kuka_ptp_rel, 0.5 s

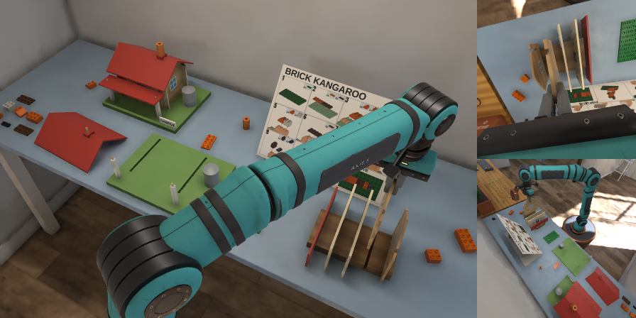R joints 21 9 83 0 88 -31, 707 -242 264, 1 0 -100, -19 98 0, 5. Base. Camera 51 -311 977, 54 41 -74, 60 -80 0

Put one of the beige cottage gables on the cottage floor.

PTP_REL {A1 -10.33, A2 -1.29, A3 -4.71, A4 -0.05, A5 5.98, A6 10.34}
GRIP(0.1)
